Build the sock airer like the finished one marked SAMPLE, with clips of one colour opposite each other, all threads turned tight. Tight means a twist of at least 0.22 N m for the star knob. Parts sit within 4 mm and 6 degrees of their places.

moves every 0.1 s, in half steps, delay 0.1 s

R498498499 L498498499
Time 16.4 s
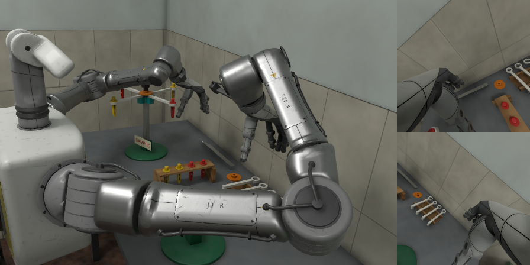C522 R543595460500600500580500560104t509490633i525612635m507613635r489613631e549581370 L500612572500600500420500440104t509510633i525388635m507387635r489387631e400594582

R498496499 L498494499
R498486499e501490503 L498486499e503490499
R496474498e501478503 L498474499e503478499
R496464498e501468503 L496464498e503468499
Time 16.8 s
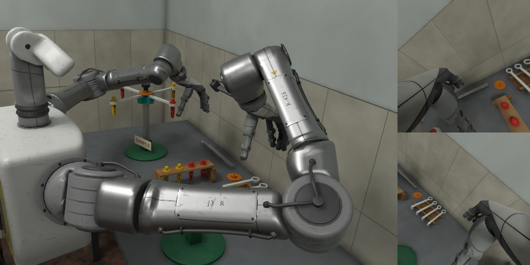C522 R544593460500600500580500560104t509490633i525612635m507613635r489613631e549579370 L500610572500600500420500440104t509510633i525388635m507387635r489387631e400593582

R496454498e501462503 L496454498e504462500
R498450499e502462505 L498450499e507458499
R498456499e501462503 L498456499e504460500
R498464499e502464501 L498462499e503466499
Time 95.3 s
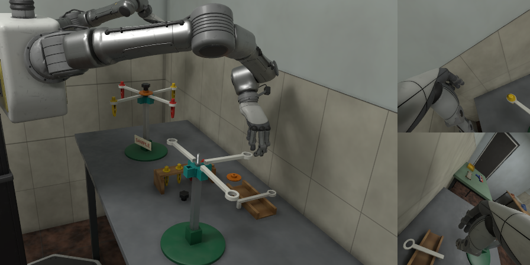C522 R552621511498600499533499406023t515531634i526570636m507570635r489543571e508524469 L458567664500600500420500439104t509510633i525388635m507387635r489387631e358550673

R511626523502484496500
R507622512502490496500e511574552
R504614506504494497500
R500586500
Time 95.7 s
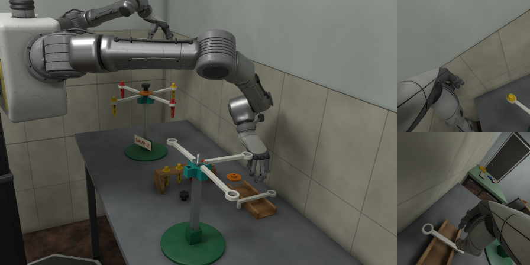C522 R555648516499600499544500410023t515531634i526570636m507570635r489543571e512540481 L458567664500600500420500439104t509510633i525388635m507387635r489387631e358550674

R498558495501500498500
R498528495
R499510497
R499500497
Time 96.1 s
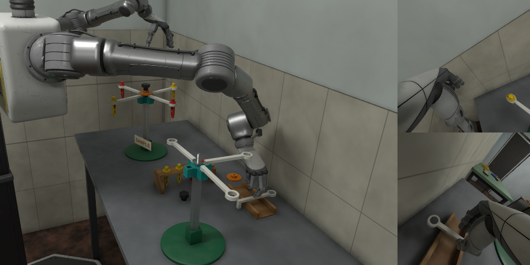C522 R555659516499600500544500410023t515531634i526570636m507570635r489543571e512549485 L458567664500600500420500439104t509510633i525388635m507387635r489387631e358549674

hold
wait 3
R499498497
hold
R499498497
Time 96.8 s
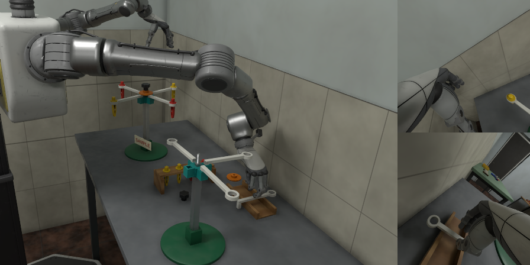C522 R555659516500600500544500410023t515531634i526570636m507570635r489543571e512550485 L458567664500600500420500439104t509510633i525388635m507387635r489387631e358549674

hold
hold
R498510499
R497522501
R497524501
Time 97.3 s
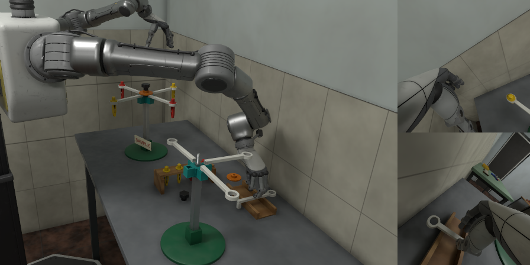C522 R555660516500600500544500410023t515531634i526570636m507570635r489543571e512550485 L458567664500600500420500439104t509510633i525388635m507387635r489387631e358549674

R497520501i500498500m500499500
R496514498t500503501i500494500m500495500
R498508499
Rt501504500i500494500m500495500
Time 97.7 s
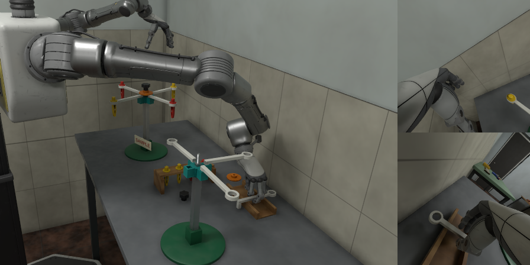C522 R555665516500600500544500410018t516532634i526566636m507567635r489543571e512554487 L458567664500600500420500439104t509510633i525388635m507387635r489387631e358549674

Rt501505500i500494500m500495500
Rt501505500i500494500m500495500
Rt500502500m500495500
R498494499t500505498i499496498m500499499
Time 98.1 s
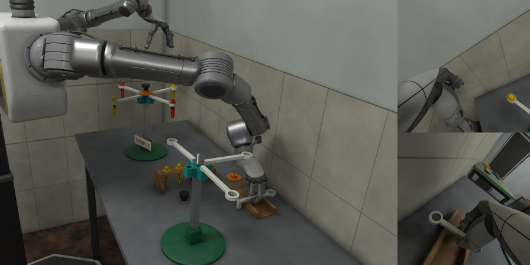C522 R555665516500600500544500410010t516536635i526561636m507562635r489543571e512554487 L458567664500600500420500439104t509510633i525388635m507387635r489387631e358549674

R498472499t501514495i498493497m500496497r500500498
R496442498t502523492i498490496m499492495r500500497
R495410497500502500500t502524491i498488495m499490495r500500497
R494388495500504500500t502522492r500500497
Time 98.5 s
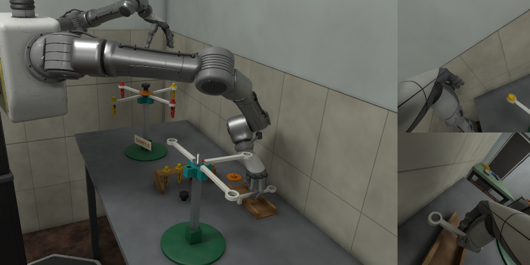C522 R555660516500600500544500410007t516537634i526560636m507561635r489543569e512550485 L458567664500600500420500439104t509510633i525388635m507387635r489387631e358549674

R491376491500510500500t502522492r500500497
R485374489497518501500t502522492r500500497
R478376481496526503500t502522492r500501497
R471380473496536505500t502522492r500501497e488442479
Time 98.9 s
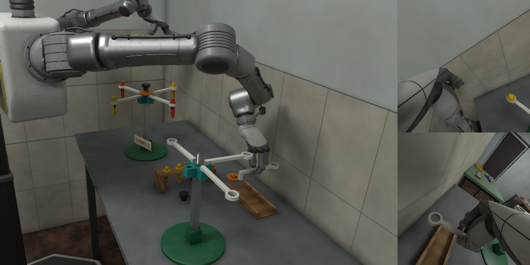C522 R554634514501600500537500407007t516538634i527560635m507561635r490543565e511534476 L458567664500600500420500439104t509510633i525388635m507387635r489387631e358549674

R460388463493552506500t502523492r500501497
R451400455493566506500t502523492
R445424448492572507500t502522492r500501498
R442446444493576510500t502522492
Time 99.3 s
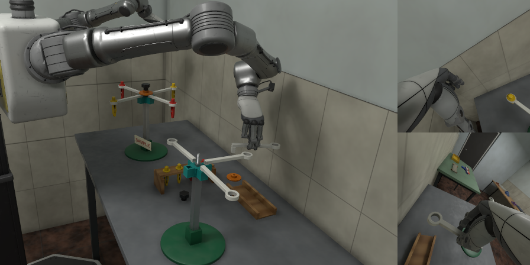C522 R544608506497600497495497400006t516538634i527560635m507561635r489545561e507522466 L458567664500600500420500439104t509510633i525388635m507387635r489387631e358550673

R442460444495578511500t502522492r499502499
R442468444495578511500t502522492
R441468442497578512500t502522492e481502438
R441468442499578511500t502522492e472498427
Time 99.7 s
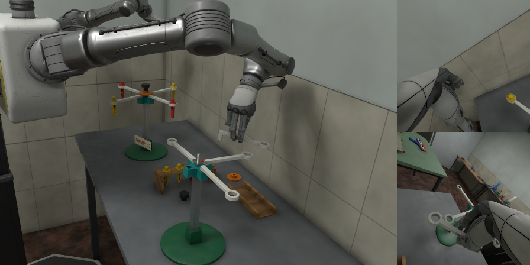C522 R533601495490599497448492415006t516538634i527560635m507561635r489547560e504522457 L458567664500600500420500439104t509510633i525388635m507387635r489387631e358550673

R439468441501578512500t502522492e465498419
R438468440501578512500t502522492
R439468441503578512500t502522492
R439468441504580511500t502522492
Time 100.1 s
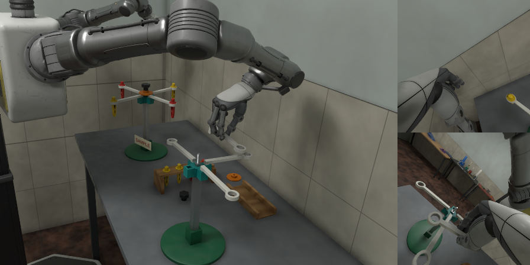C522 R520594483484599505411487457006t516538634i527560635m507561635r488547560e495521438 L458567663500600500420500439104t509510633i525388635m507387635r489387631e358549674

R439468441507580510500t502522491
R438468440507578508500t502522491
R435466441507578508500t502522491
R435466441510578507500t502522492e366504409
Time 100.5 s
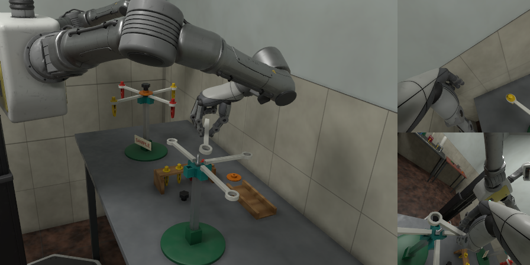C522 R508588471485597519402482512006t516538634i527560635m507561635r488547560e476520415 L458567663500600500420500439104t509510633i525388635m507387635r489387631e358550673

R435470441511578505500t502522492e351510417
R436480443509576504500t502522492e344514432
R441506451508570502500t502522492e355514452
R451534459508558502500t502522492e379512470
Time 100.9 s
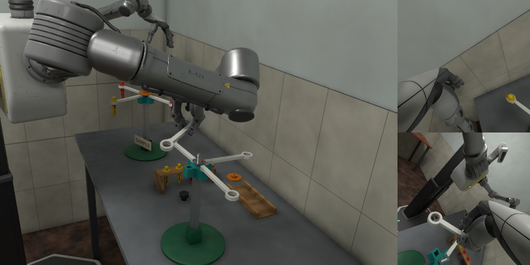C522 R493582458499595532429477567006t516538634i527560635m507561635r488547560e435523394 L458567663500600500420500439104t509510633i525388635m507387635r489387631e358550673

R465564470506540501500t502522492e432492490
R480584482504524500500t502522492e482470505
R489574490500512500500t502522491e515468511
R495552497t502522491e524478509
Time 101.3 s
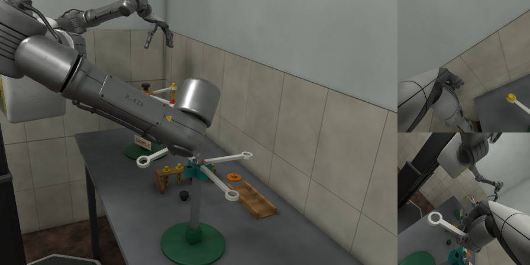C522 R487595453507593535449473582006t516538634i527560635m507561635r488547560e427520394 L458567663500600500420500439104t509510633i525388635m507387635r489387631e359550673

R496526498t502522492e521484508
R495508497501500498500t502522492e513486506
Rt502522492i496488495
Rt502522492
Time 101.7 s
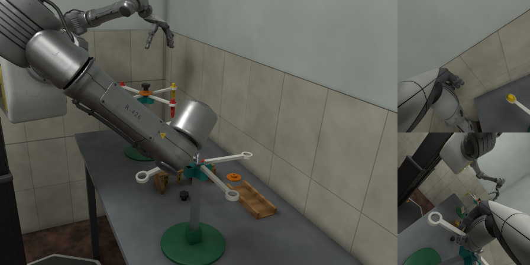C522 R487602452508593535450473583006t516538634i527560635m507561635r488547560e430516395 L459567663500600500420500439104t509510633i525388635m507387635r489387631e359550673

Rt502522492
R499498502t502522492m500491496
Rt502522492
Rt502522491
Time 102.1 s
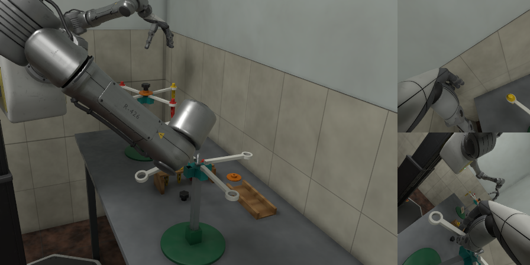C522 R487602452508593535450473583007t516538634i525560635m507561634r488547560e430516395 L458567663500600500420500439104t509510633i525388635m507387635r489387631e359550673

Rt502522492
R495498502t502522492
Rt501522492
Rt501522492
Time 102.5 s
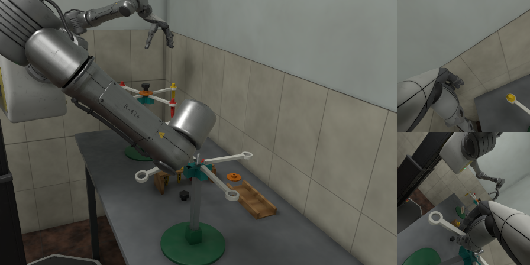C522 R487602452508593535450473583006t516538634i525560635m508561635r488547560e430516395 L458567663500600500420500439104t509510633i525388635m507387635r489387631e359550673

Rt501522492
Rt501522492
R497500501501502503500t501522492
R496508505501502507500t501522492e520496505
R496514505501502507500t501522492e525492507
R496514503t501522492e521490508
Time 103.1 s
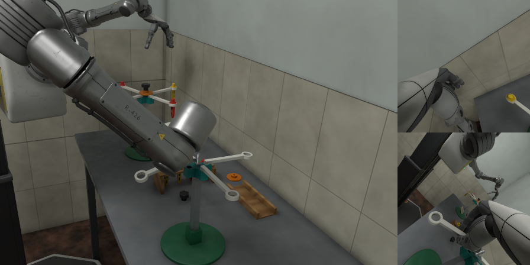C522 R487603453506593535452472583007t516538634i525560635m508561635r488547560e432516396 L458567663500600500420500439104t509510633i525388635m507387635r489387631e359550673

R496508498t501522492e514490507
R494502495t501522492e510490507
R494500493498500499500t501522492e508490506
R495498496495500502500t501522492i499488496m498491496e508488506
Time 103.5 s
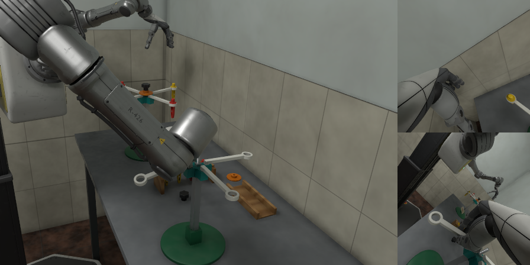C522 R486606452504593535453471583007t516538634i525560635m508561635r488547560e435513397 L458567663500600500420500439104t509510633i525388635m507387635r489387631e359550673

R496494498485500504500t501522492e509484509
R498492504472500507500t501522492
R501490512467500509500t501522492
R501490516464498510500t501522491
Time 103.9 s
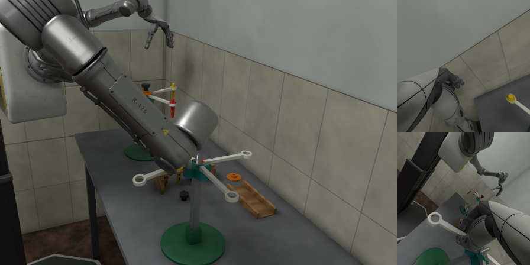C522 R486605451501597524453479586007t516538634i527560636m506561635r488547560e437510399 L458567663500600500420500439104t509510633i525388635m507387635r489387631e359550673

R502492514472498507500t501522491
R498496508488500503500t501522492
R496496503t501522492
Rt501522492
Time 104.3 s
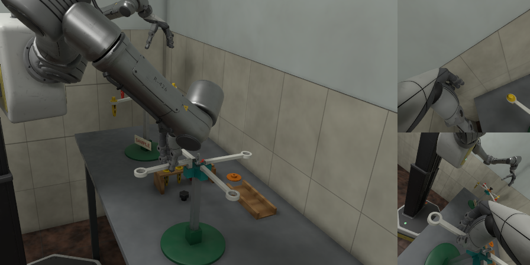C522 R487604454496600505453494588006t516538634i527560636m506561635r488547560e441507401 L459567664500600500420500439104t509510633i525388635m507387635r489387631e359550673

Rt501522492
Rt501522492
Rt501522492
R497502501499500502500t501522492i496488495
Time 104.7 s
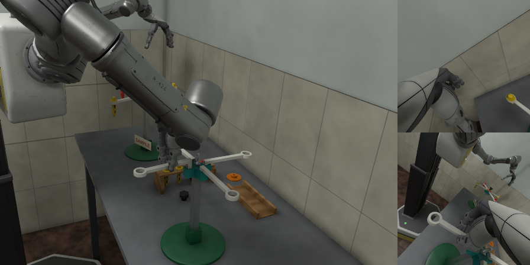C522 R487604453496600506454493588007t516538634i527560636m506561635r488547560e441507401 L458567663500600500420500439104t509510633i525388635m507387635r489387631e359550673

R497506501496498503500t501522492
R497510501496498503500t501522492
R497512501497498501500t501522492
R498510499t500511497i499494498m500495498
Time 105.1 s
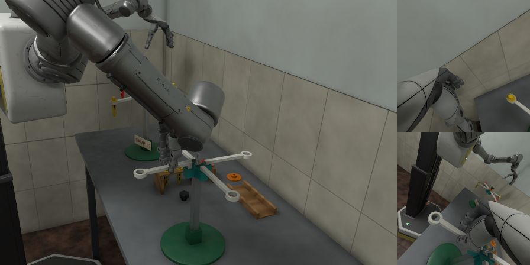C522 R487606454494600504453494588007t516538634i525560636m506561635r488547560e443508402 L458567663500600500420500439104t509510633i525388635m507387635r489387631e359550673

R496504498t500500499i501500500m500500501
R496502500t500499500i500501500m500501500
hold
Ri499501500m500501499
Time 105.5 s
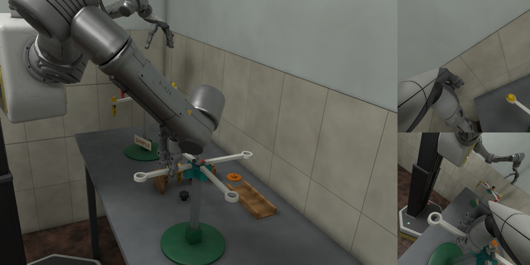C522 R487608453494600503452494588010t516535634i526561636m506562636r488547560e444508402 L458567663500600500420500439104t509510633i525388635m507387635r489387631e359550673

Rt500500499i500501500m500501500
Rt499496500i500505500m500505500
Rt499493500i500508499m500506500r500498505
Rt499496500r500499505
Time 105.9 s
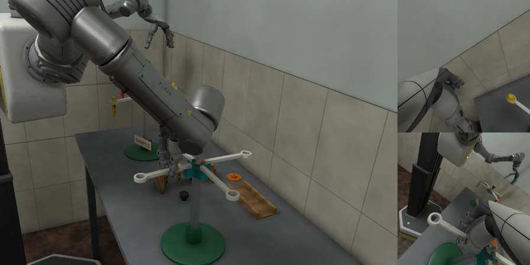C522 R487608453494600503452494588016t516533634i525565636m506566635r488547560e444508402 L458567663500600500420500439104t509510633i525388635m507387635r489387631e359550673

Rt500499500r500499506
R498482499t500499500i501502500m500503500r501499506
R500458500t500499500i501502500
R500442513r500499504
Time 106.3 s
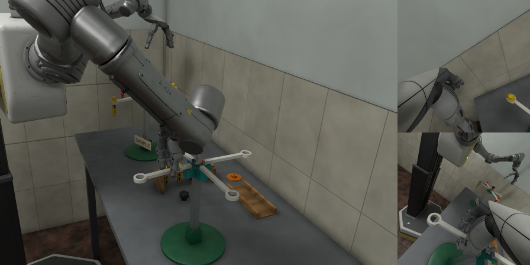C522 R487605453494600503452495588024t515530634i526571635m506570635r489545569e442507402 L458567663500600500420500439104t509510633i525388635m507387635r489387631e359550673

R500440538r500499502
R502456567e513506501
R503484598499500497500e540518503
R502506618e566526511
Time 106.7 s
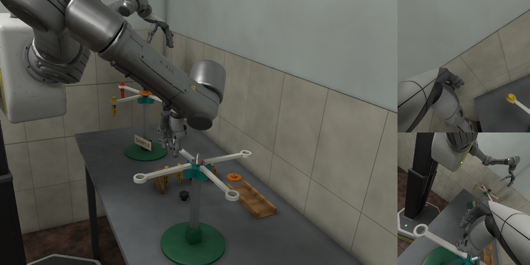C522 R487595461495600503452495588026t515529634i526572635m506571635r489544571e441506402 L458567663500600500420500439104t509510633i525388635m507387635r489387631e359550673

R500518623501502498500
R499522625501502498500
R499520625499502497500
R497520624
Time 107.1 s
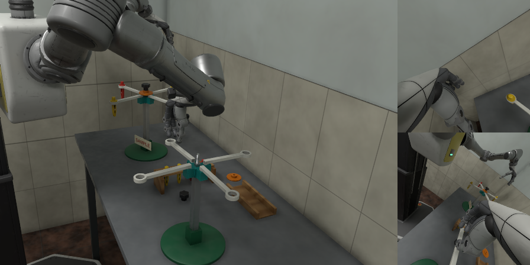C522 R489598487496600501453497588026t515529634i526572635m506571635r489544571e458513406 L458567664500600500420500439104t509510633i525388635m507387635r489387631e359550673

R499522625502502496500
R500528623
R500536623502502496500e603560581
R499550615
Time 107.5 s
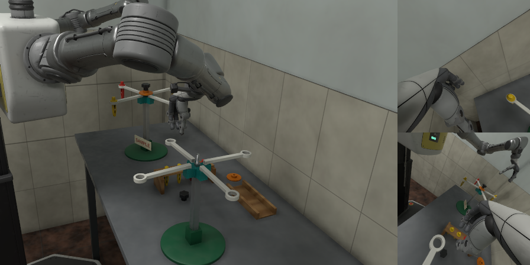C522 R489604514497600500454499589026t515529634i526572635m506571635r489544571e480525417 L458567663500600500420500439104t509510633i525388635m507387635r489387631e359550673

R499566606500502496500
R497586587
R496600569
R498610547
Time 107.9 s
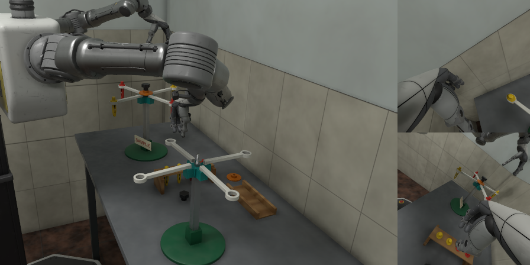C522 R490618537499600499455500589026t515529634i526572635m506571635r489544571e498537436 L458567664500600500420500439104t509510633i525388635m507387635r489387631e358550673

R498612528
R498596514
R497570505
R498542499
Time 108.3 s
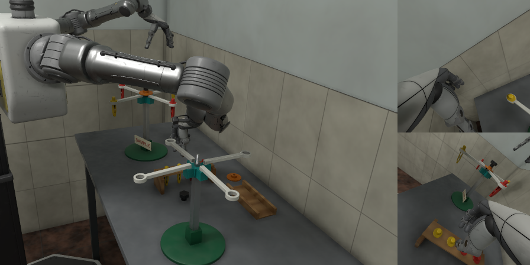C522 R490641545499600500455499589026t515529634i526572635m506571635r489544571e504552448 L458567664500600500420500439104t509510633i525388635m507387635r489387631e358550674

R496518498
R498504499
hold
hold
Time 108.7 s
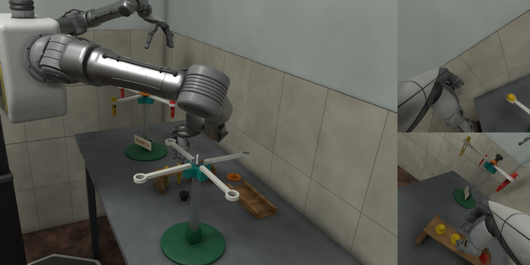C522 R490646545499600500455500589026t515529634i526572635m506571635r489544571e504555449 L458567664500600500420500439104t509510633i525388635m507387635r489387631e358550673

hold
hold
hold
R499498497
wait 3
R498518499
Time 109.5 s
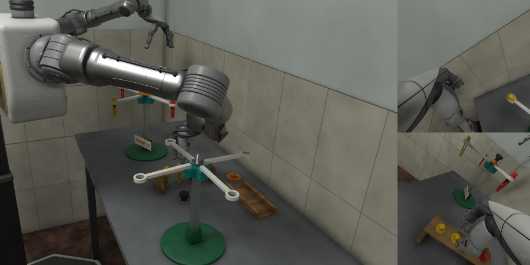C522 R490646544499600500455500589026t515529634i526572635m506571635r489544571e504555448 L458567664500600500420500439104t509510633i525388635m507387635r489387631e358550673

R497534496t500501500i500499500m501499500
R497528496t501504500i500496500m501496500
R498512499499500497500m500496500
R497504501t501504500i500496500m500495500
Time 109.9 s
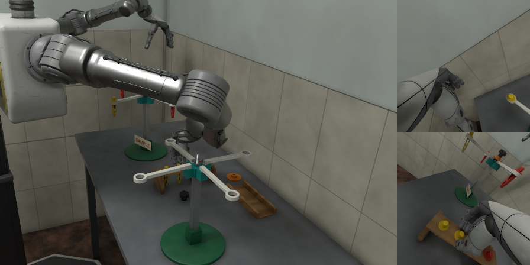C522 R490652544499600500455500589023t515531634i526571635m507570635r489544571e504559449 L458567664500600500420500439104t509510633i525388635m507387635r489387631e358550673

Rt500503500i500496500m500495500
R498498499t500503500i500496500m500495500
Rt500503500i500495500m500495500
Rt500503500i500495500m500495500
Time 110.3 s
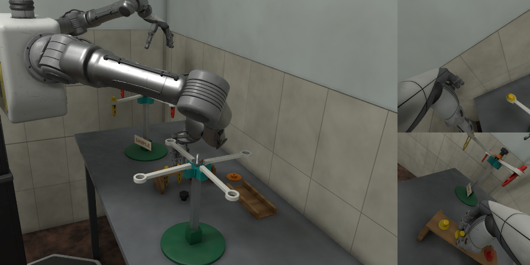C522 R490652544500600500455500589013t516535634i526565635m507563635r489544571e505559450 L458567664500600500420500439104t509510633i525388635m507387635r489387631e358550673

Rt500503500i500495500m500495500
R498496499t501504500i499495500m500499500
R498478499t500503499i499499499m500498499
R498452499t501509497i499497498m499496497r500500497
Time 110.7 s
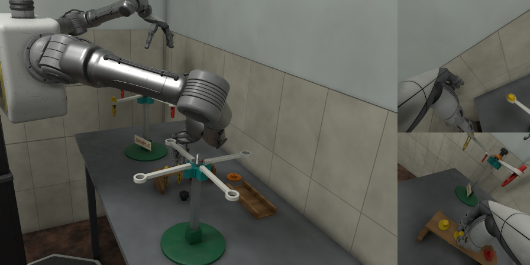C522 R490652544500600500455500589007t516537634i526560636m507560636r489544571e505559450 L458567664500600500420500439104t509510633i525388635m507387635r489387631e358550673

R498422499t501510497i499496498
R498398499t500508497r500500497
R508388488t500510497i499494498m500496499r500500497
R522388473499498502500t500510497i498492498m500495499r500500497
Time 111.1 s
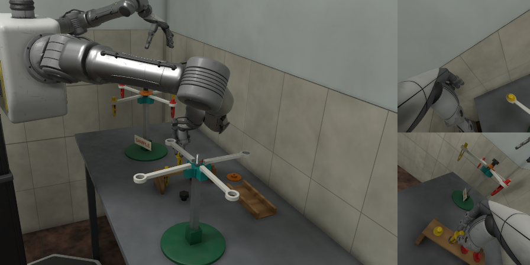C522 R490637544501600500455500589004t517539634i526561635m506558634r489544568e504549447 L458567664500600500420500439104t509510633i525388635m507387635r489387631e358550673

R538400452t500512496i498492497m500495498r500500497
R555414435498498504500t500512496r500501497
R563426426498498504500t500513496i498491497m500495498r500501497
R565432422498496504500t500513496r500501497
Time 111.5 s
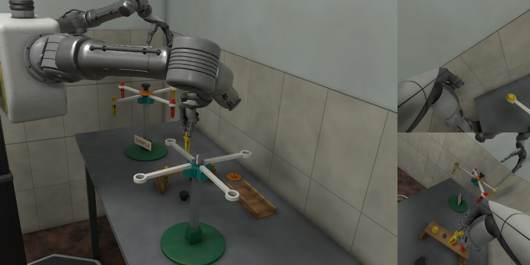C522 R498615535500600499454500589003t517539634i526561635m506557635r489544564e497537435 L458567664500600500420500439104t509510633i525388635m507387635r489387631e358550673

R568432421t500513496
R568434421497498501500t500513496r500501498
R566434420497496501500t500513496
R568432421497496501500t500513496r500502499
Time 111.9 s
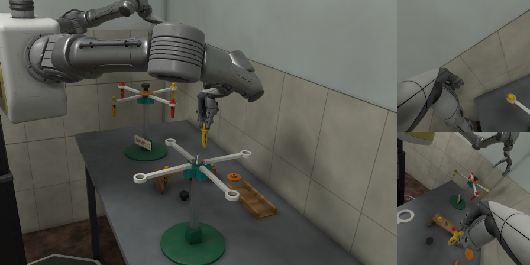C522 R512601518498600499452500588003t517539634i526561636m507557635r489545561e489530425 L458567664500600500420500439104t509510633i525388635m507387635r489387631e358550673

R568434421496498503500t500513496
R566434420496498503500t500513496
R565438422497496501500t500513496
R563446426497496501500t500513496e508496511
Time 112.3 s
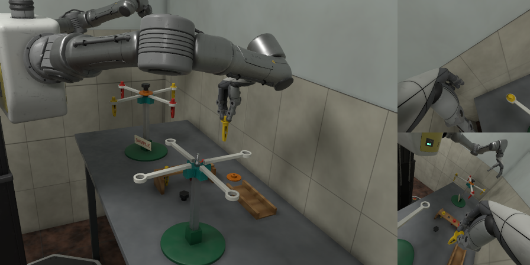C522 R529585498496600498450500586003t517539634i526561636m507557635r489547560e485526422 L458567663500600500420500439104t509510633i525388635m507387635r489387631e358550673

R554474437t500513496e513498515
R540504452497498501500t499513496e516510514
R522528473t499513496e515516511
R508538488t499511496i498492497m500496498
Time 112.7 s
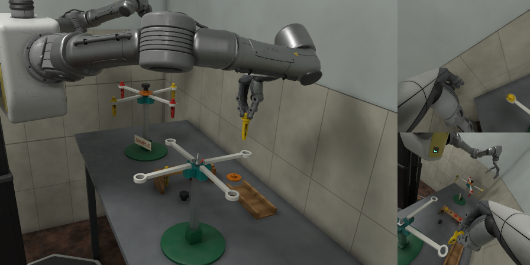C522 R539581486495600497448500585003t517539634i526561636m507557635r489547560e487527424 L458567663500600500420500439104t509510633i525388635m507387635r489387631e358550673

R500526496t499508497i499493497m500498499
R498510499t499508497
Rt499509497
R496498500t499509497i498494498
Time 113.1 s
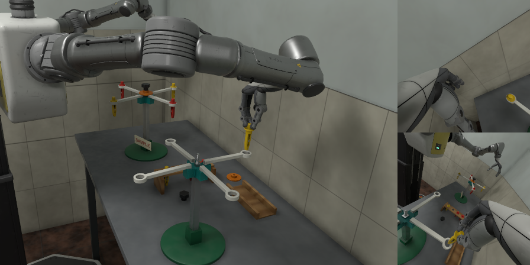C522 R540586485495600496448501585004t517539634i527560635m507558635r489547560e487527424 L458567663500600500420500439104t509510633i525388635m507387635r489387631e358550674

Rt499509497
Rt499509497
Rt498509498
Rt498509498
